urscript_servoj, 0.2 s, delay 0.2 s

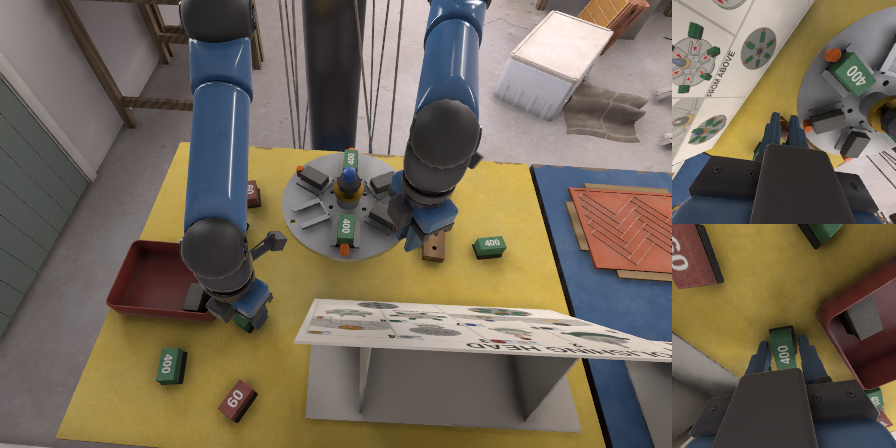R joints 9 37 38 0 -75 34, 615 -299 24, 0 0 -100, -68 -74 0, 41. L joints -25 34 61 0 -95 -51, 583 -18 127, 0 0 -100, -97 -24 0, 14. Torso joints 773. Base. Camera 866 -205 645, -54 12 -84, 20 98 1
servoj([0.1540, 0.6406, 0.6578, -0.0016, -1.3004, 0.5902]) # right
rq_move(144) # right
servoj([-0.4367, 0.6010, 1.0605, -0.0029, -1.6628, -0.8873]) # left
rq_move(218) # left
set_torso([0.773])
set_base([0.000, 0.000, 0.0000])

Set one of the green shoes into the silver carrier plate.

servoj([0.1539, 0.6434, 0.6529, -0.0017, -1.2985, 0.5904]) # right
rq_move(252) # right
servoj([-0.4367, 0.6004, 1.0618, -0.0029, -1.6633, -0.8873]) # left
rq_move(255) # left
set_base([0.000, 0.000, 0.0001])
